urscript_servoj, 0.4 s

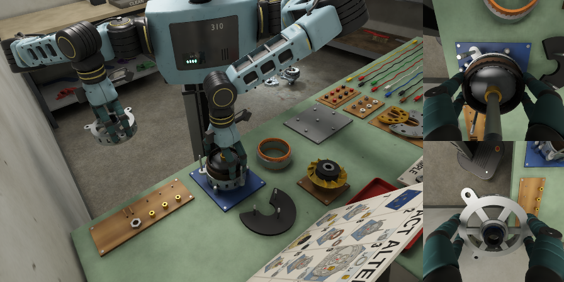R joints 88 84 -68 139 -75 103 -153, 313 -278 201, 0 0 -100, 87 49 0, 101, tips 19 -58 132, 19 59 132, -19 59 132, -19 -59 132. L joints 111 14 -116 107 -75 65 114, 385 2 81, 0 0 -100, 87 49 0, 91, tips 20 53 132, 19 -54 132, -19 -55 132, -19 54 132. Torso joints 698. Base. Camera 917 -51 611, -76 3 -65, 11 99 -9
servoj([1.5396, 1.4736, -1.1877, 2.4227, -1.3023, 1.8012, -2.6769]) # right
rq_move(23) # right
set_thumb([0.019, -0.058, 0.132]) # right
set_index([0.019, 0.059, 0.132]) # right
set_middle([-0.019, 0.059, 0.132]) # right
set_ring([-0.019, -0.059, 0.132]) # right
servoj([1.9389, 0.2489, -2.0253, 1.8644, -1.3091, 1.1406, 1.9900]) # left
rq_move(47) # left
set_thumb([0.020, 0.053, 0.132]) # left
set_index([0.019, -0.054, 0.132]) # left
set_middle([-0.019, -0.055, 0.132]) # left
set_ring([-0.019, 0.054, 0.132]) # left
set_torso([0.698])
set_base([0.000, 0.000, 0.0000])

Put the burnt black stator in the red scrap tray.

servoj([1.5420, 1.4755, -1.1852, 2.4255, -1.2987, 1.8027, -2.6755]) # right
rq_move(58) # right
set_thumb([0.019, -0.029, 0.134]) # right
set_index([0.021, 0.011, 0.131]) # right
set_middle([-0.017, 0.012, 0.131]) # right
set_ring([-0.017, -0.013, 0.131]) # right
servoj([1.9995, 0.2776, -1.9634, 1.8727, -1.2385, 1.2133, 1.9683]) # left
rq_move(82) # left
set_thumb([0.019, 0.019, 0.130]) # left
set_index([0.019, 0.000, 0.123]) # left
set_middle([-0.019, 0.000, 0.124]) # left
set_ring([-0.019, 0.000, 0.124]) # left
set_base([0.000, 0.000, -0.0001])
